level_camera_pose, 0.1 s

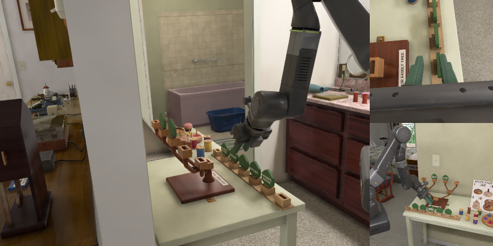R 162 341 919, -22 75 62, 94 0 33, 27. Base. Camera 448, -2 26 97, 100 7 0
R540585480478575562594500533027 B500500500

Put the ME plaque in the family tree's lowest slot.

R542586480478575562594500533027
